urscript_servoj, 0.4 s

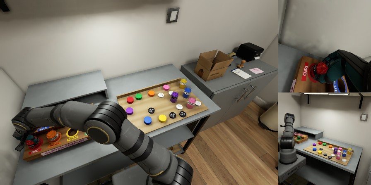R joints -40 44 17 70 -12 32 -1, 427 483 927, 0 0 -100, 54 84 0, 36, tips 13 14 105, 17 63 106, 3 62 106. Torso joints 511. Base. Camera 15 129 1485, 65 -27 -71, -38 -93 0
servoj([-0.6910, 0.7625, 0.2973, 1.2149, -0.2026, 0.5503, -0.0234])
rq_move(141)
set_thumb([0.013, 0.014, 0.105])
set_index([0.017, 0.063, 0.106])
set_middle([0.003, 0.062, 0.106])
set_torso([0.511])
set_base([0.000, 0.000, 0.0000])

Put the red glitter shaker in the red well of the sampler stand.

servoj([-0.6921, 0.7636, 0.2962, 1.2183, -0.2037, 0.5447, -0.0221])
rq_move(189)
set_thumb([0.013, 0.023, 0.104])
set_index([0.017, 0.057, 0.105])
set_middle([0.003, 0.058, 0.105])
set_base([0.000, 0.000, -0.0002])
